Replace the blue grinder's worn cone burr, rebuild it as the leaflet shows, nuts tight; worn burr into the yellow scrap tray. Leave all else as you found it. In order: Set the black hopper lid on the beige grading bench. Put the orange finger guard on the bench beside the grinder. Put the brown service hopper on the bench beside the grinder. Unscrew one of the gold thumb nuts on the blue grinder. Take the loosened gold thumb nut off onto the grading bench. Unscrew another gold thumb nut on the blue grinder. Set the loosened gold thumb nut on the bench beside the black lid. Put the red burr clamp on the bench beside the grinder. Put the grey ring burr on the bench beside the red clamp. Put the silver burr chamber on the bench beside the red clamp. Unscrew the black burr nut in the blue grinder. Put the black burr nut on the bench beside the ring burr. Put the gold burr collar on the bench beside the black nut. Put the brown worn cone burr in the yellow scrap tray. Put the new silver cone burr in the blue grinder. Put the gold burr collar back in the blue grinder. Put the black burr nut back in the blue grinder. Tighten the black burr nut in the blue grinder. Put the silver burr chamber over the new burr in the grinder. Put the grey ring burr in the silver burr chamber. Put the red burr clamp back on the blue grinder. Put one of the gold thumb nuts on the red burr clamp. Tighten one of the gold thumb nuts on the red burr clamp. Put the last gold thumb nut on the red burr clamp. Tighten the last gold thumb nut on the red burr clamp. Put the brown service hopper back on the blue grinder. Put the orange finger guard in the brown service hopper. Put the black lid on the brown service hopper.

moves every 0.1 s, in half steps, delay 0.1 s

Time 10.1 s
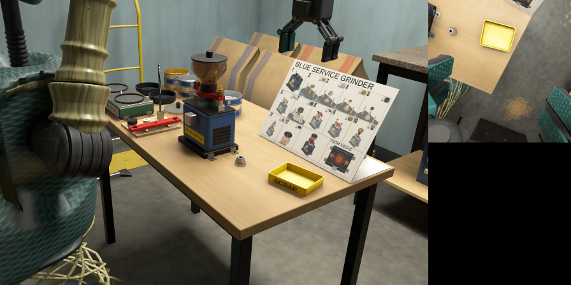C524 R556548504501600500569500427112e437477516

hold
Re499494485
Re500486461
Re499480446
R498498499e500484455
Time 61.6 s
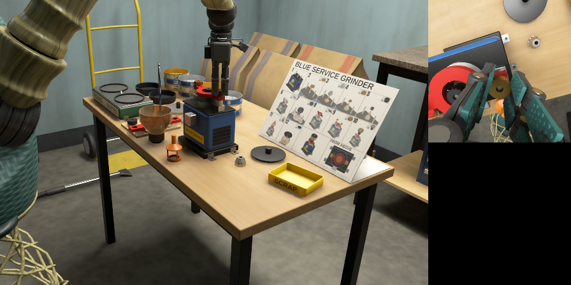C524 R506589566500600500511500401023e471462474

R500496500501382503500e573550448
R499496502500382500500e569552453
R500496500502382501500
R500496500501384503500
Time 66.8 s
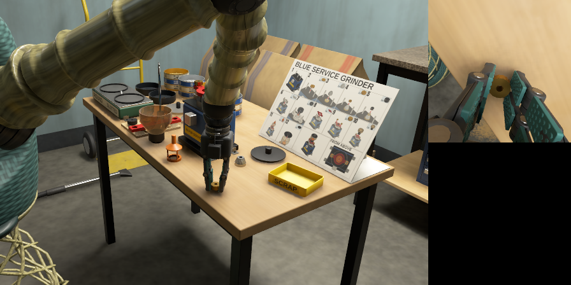C524 R503638505500600500598500482023e506499416

hold
hold
R500500500500500500515
hold
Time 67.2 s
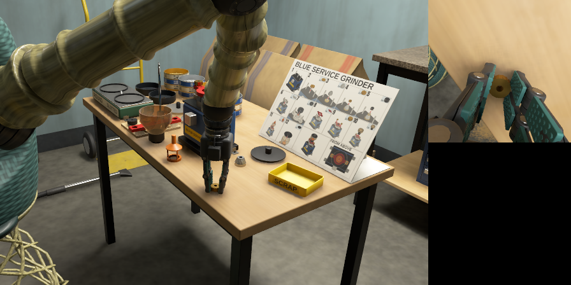C524 R503639505500600500598500482023e507500417

hold
hold
R499488502500502500500
R499470502500506500500
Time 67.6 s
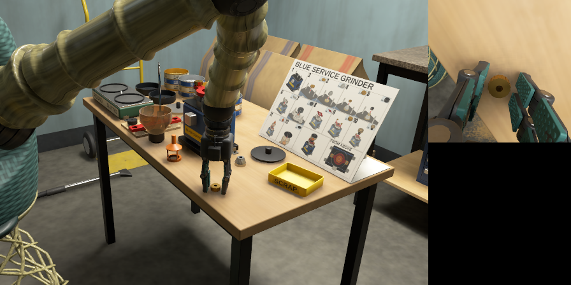C524 R503639505500600500598500482038e507500417

R498440506500520500500e479474477
R496408511500544500500e466456472
R493386523500564500500e455438483
R492380538500574500500e448426506
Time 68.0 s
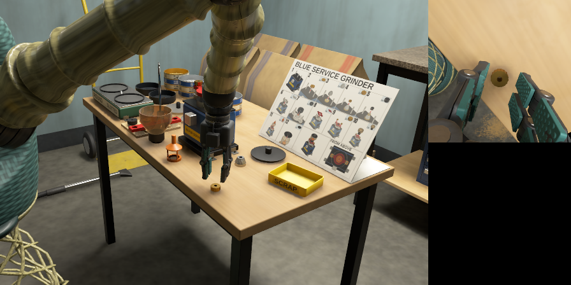C524 R503627506500600500594501465038e502494412

R490382556498582499500e444420535
R485390573497588501500e443418560
R483402592499590502500e442418585
R480416604500592500500e440422603
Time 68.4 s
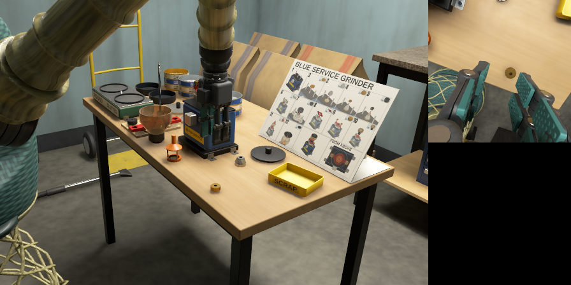C524 R501602517500600500558500418038e490477418

R479430612500590500500e439432618
R478442620500590500500e435440627
R476454626500592500500e430450634
R475466629502594501500e426462639
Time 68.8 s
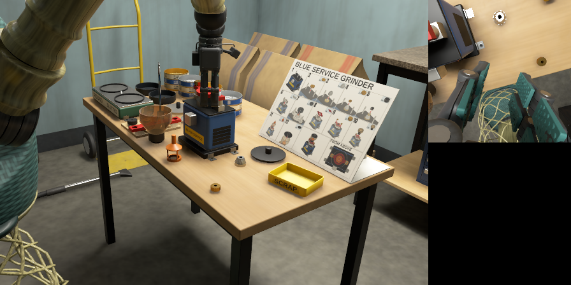C524 R497586541500600500493500400038e476461443

R475476629503598499500e421474641
R477484630501602498500e418484644
R478492626501608498500e412496644
R480500616503612499500e408504636
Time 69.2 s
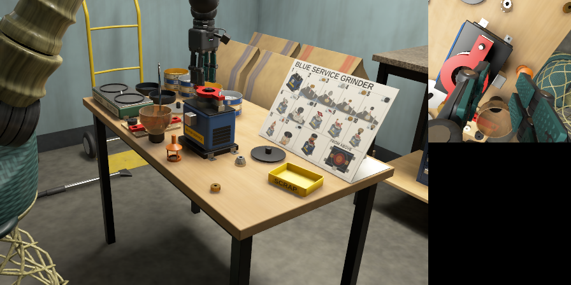C524 R492580569500600499427500431038e460455474

R483504592503608499500e412510614
R488506566503602499500e420510594
R493508540501584498500e428510571
R497506518501560498500e435506555
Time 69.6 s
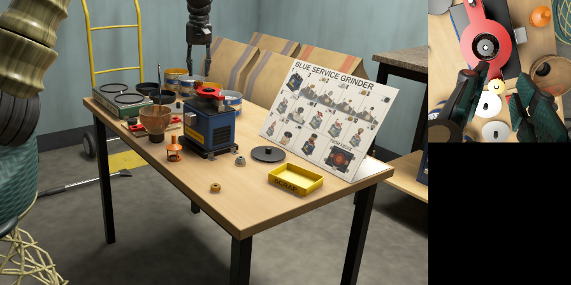C524 R488580589500600500400500505038e441457500

R500502506502534501500e451504533
hold
R501500498500502500500
hold
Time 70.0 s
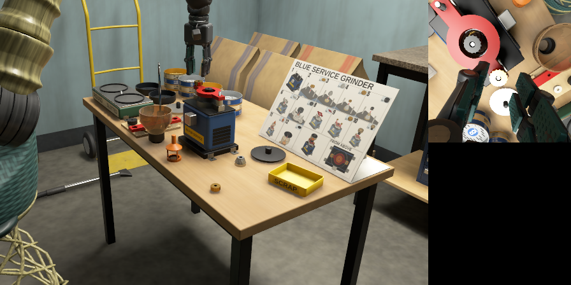C524 R488581592500600500406500534038e431458508

hold
R500512500
R502524501
R502530501
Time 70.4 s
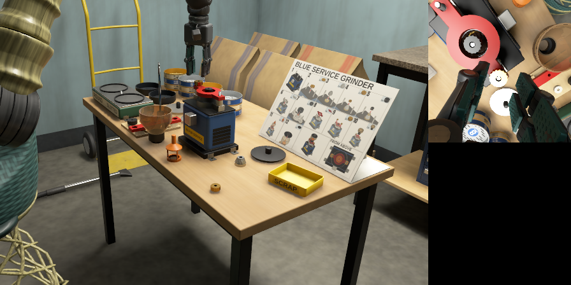C524 R488581592500600500406500535038e431458509

R502528501
R500524500
R500520500
R500512500
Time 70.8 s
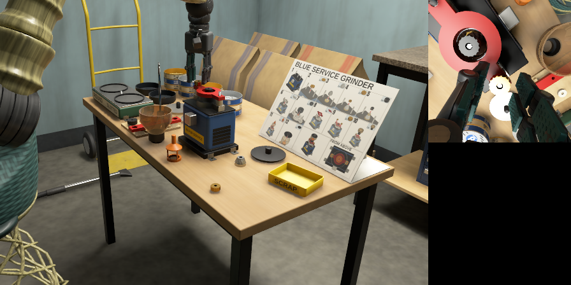C524 R488588592500600500406500534038e432461512

hold
hold
R500498500500500500482
R500500500
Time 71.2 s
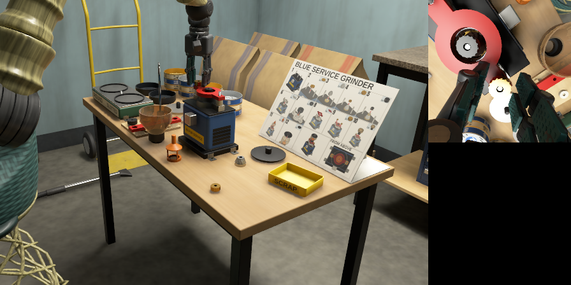C524 R488589592500600500406500534038e433461512

hold
hold
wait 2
R500500500501470498490e525498484
R500500500501436498500
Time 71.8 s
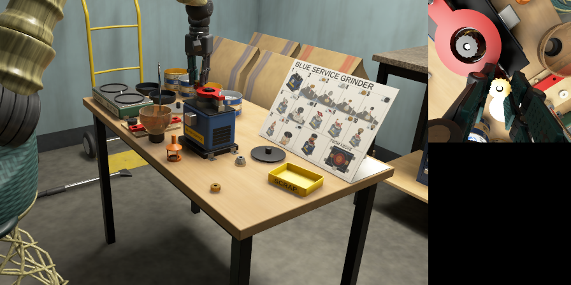C524 R488589592500600500406500535024e433461512

R501500498502410501500
R501500498501392503500e582506452
R500498500499382502500e592512447
R500498500499382502500
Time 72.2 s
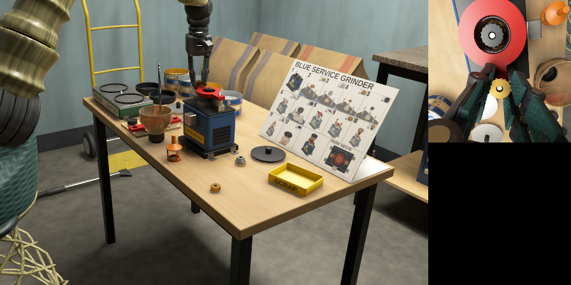C524 R488589592501600500404501472023e445461504

R500498500501384503500e591526451
R500498500501384503500
R500498500499382502500e590538455
R500498500499382502500
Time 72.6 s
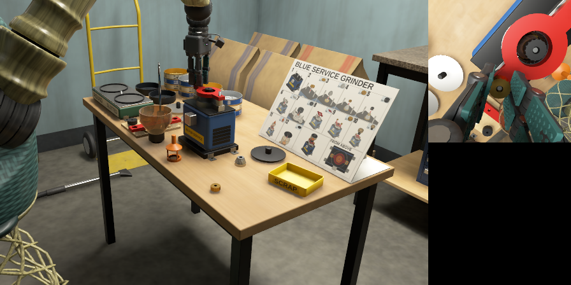C524 R488589592501600500461501408023e463466494

R500498500499382502500
R500496500499382502500e575548466
R500496500499382502500
R500496500499384502500e564552473
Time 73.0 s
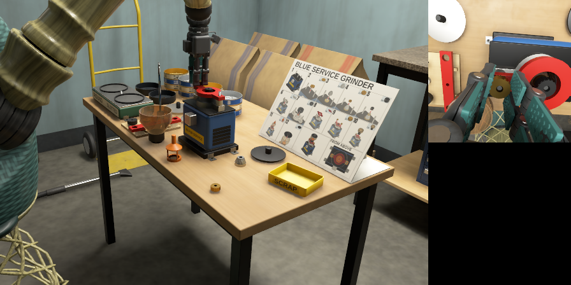C524 R488589592501600500548500412023e480475486

R500496500499384502500
R500496500499388502500e553550479
R500496500499388502500
R500496500501388503500e543548482
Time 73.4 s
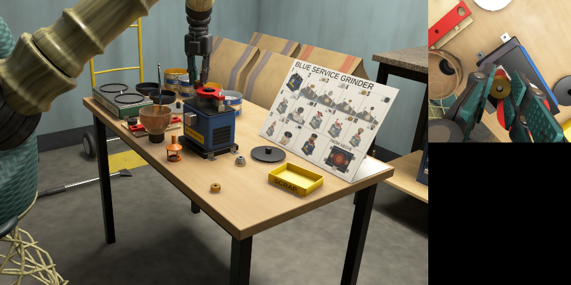C524 R488589592501600499598499480023e492486481

R500496500499390502500
R500496500499392502500e537548488
R500494500499392502500
R501494498499394502500e529542492
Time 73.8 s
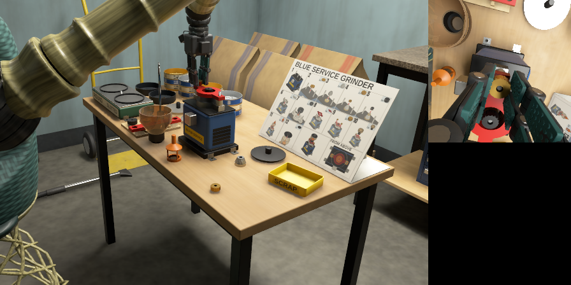C524 R488590592500600500581500559023e500496478

R501494498500392500500
R500494500500392500500e524538494
R500494500500392500500
R500494500500394500500e518534496
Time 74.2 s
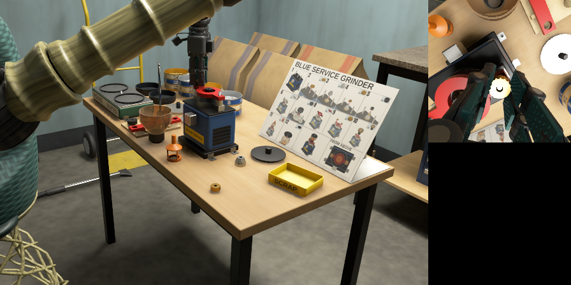C524 R488590592500600500513500599023e506504476

R500494500498394499500
R501494498498392499500e516532497
R501494498500394500500
R501494498500396500500e513530499
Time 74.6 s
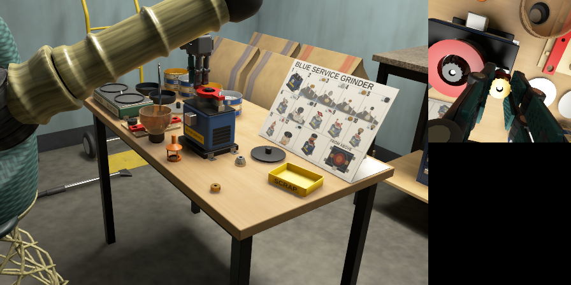C524 R488590592500600500437500578023e510512476

R501494498500396500500
R500494500500404500500e511526500
R500494500498416499500
R500494500500442500500
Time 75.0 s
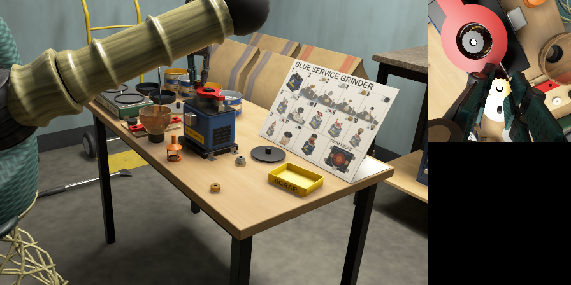C524 R488590592500600500401500513023e513518475

R501494498500474500500
R501494498500508500510e499498502
R501494498500544500500e495490502
R500496500500574500500
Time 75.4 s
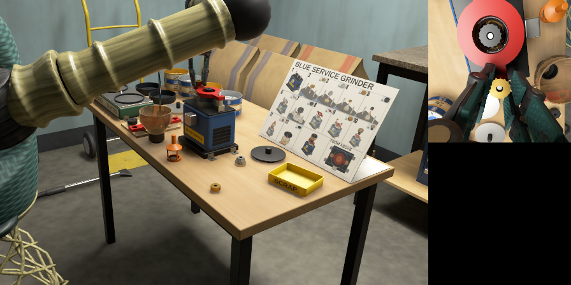C524 R488589592500600501401500490025e514520475

R496500500498592499500e487474506
R495500502498600499500
R497500501500604500500e488472504
R500500500500606500500
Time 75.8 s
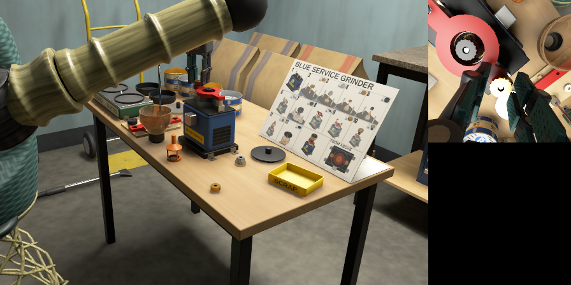C524 R488589592500600500414501552033e511514475

R500500500500606500500e485468501
R497498501500606500500
R498498499500606500500e482468502
R498498499501608498500
